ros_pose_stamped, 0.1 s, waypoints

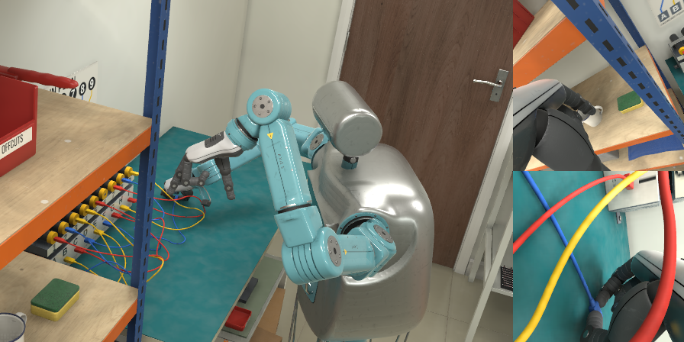R 492 -509 781, -7 -56 -83, 99 -13 1, 1, tips 18 35 106, 19 57 108, 7 43 66. L 475 300 1273, 0 0 -100, -100 0 0, 72, tips 15 12 123, 16 -105 124, 6 -44 74. Base. Camera 565 1471 1938, -14 -88 -46, -99 9 14
right_pose: {position: {x: 0.4919, y: -0.5088, z: 0.7809}, orientation: {x: 0.719, y: 0.630, z: -0.219, w: 0.198}}
right_gripper: {position: 0.0007}
right_thumb: {thumb_x: 0.0176, thumb_y: 0.0346, thumb_z: 0.1064}
right_index: {index_x: 0.0188, index_y: 0.0571, index_z: 0.1081}
right_middle: {middle_x: 0.0068, middle_y: 0.0435, middle_z: 0.0662}
left_pose: {position: {x: 0.4751, y: 0.3002, z: 1.2726}, orientation: {x: 0.707, y: -0.707, z: 0.000, w: 0.002}}
left_gripper: {position: 0.0719}
left_thumb: {thumb_x: 0.0152, thumb_y: 0.0123, thumb_z: 0.1230}
left_index: {index_x: 0.0155, index_y: -0.1054, index_z: 0.1238}
left_middle: {middle_x: 0.0061, middle_y: -0.0438, middle_z: 0.0743}
base: {forward: 0.0000, left: 0.0000, turn_left: 0.000}

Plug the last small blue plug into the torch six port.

right_pose: {position: {x: 0.4917, y: -0.5090, z: 0.7795}, orientation: {x: 0.718, y: 0.630, z: -0.219, w: 0.197}}
right_gripper: {position: 0.0000}
right_thumb: {thumb_x: 0.0196, thumb_y: 0.0543, thumb_z: 0.0949}
right_index: {index_x: 0.0225, index_y: 0.0383, index_z: 0.0946}
right_middle: {middle_x: 0.0068, middle_y: 0.0435, middle_z: 0.0640}
left_pose: {position: {x: 0.4752, y: 0.3001, z: 1.2725}, orientation: {x: 0.707, y: -0.707, z: 0.000, w: 0.000}}
left_gripper: {position: 0.0720}
left_thumb: {thumb_x: 0.0152, thumb_y: 0.0120, thumb_z: 0.1231}
left_index: {index_x: 0.0159, index_y: -0.1057, index_z: 0.1242}
left_middle: {middle_x: 0.0061, middle_y: -0.0438, middle_z: 0.0742}
